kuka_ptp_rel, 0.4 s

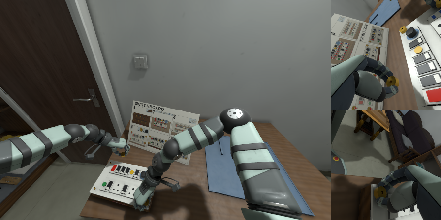R joints 109 24 62 124 28 -15 -104, 299 16 843, 0 0 -100, -44 90 0, 15, tips 6 26 103, 20 52 105, 5 54 105, -8 35 49. L joints 117 31 45 88 21 -40 -103, 523 108 886, 0 0 -100, -1 100 0, 17, tips 12 -24 104, 20 -54 106, 6 -53 105, -9 -36 47. Torso joints 664. Base. Camera 139 -23 1413, 78 -21 -59, -26 -97 0

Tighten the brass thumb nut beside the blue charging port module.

R: PTP_REL {A1 -0.75, A2 2.71, A3 1.08, A4 6.15, A5 1.07, A6 13.69, A7 13.81}
R: GRIP(0.2)
R: SET_thumb({thumb_x 3.0, thumb_y 6.8, thumb_z -4.6})
R: SET_index({index_x -0.4, index_y -3.3, index_z -2.3})
R: SET_middle({middle_x -0.1, middle_y -3.7, middle_z -2.9})
R: SET_ring({ring_x 0.0, ring_y 1.0, ring_z -2.1})
L: PTP_REL {A1 -0.04, A2 -0.08, A3 0.02, A4 -0.07, A5 0.00, A6 -0.01, A7 0.03}
L: GRIP(2.0)
